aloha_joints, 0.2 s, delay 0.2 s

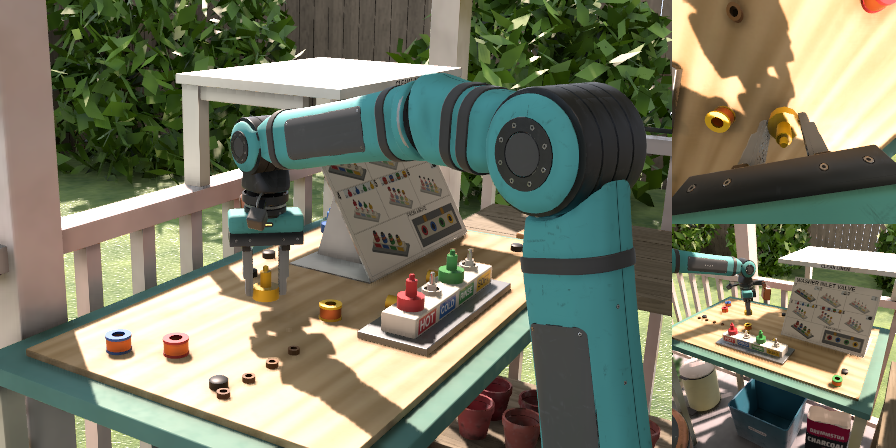R joints -6 8 96 0 76 27, 730 67 62, 0 0 -100, 35 93 0, 40. Base. Camera -384 609 517, 83 -49 -27, -51 -86 2
[-0.100, 0.137, 1.669, -0.003, 1.334, 0.463, 0.36, 0.000, 0.000, 0.000]

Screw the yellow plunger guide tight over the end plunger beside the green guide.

[0.013, 0.101, 1.614, -0.002, 1.423, -0.251, 0.35, 0.000, 0.000, 0.000]
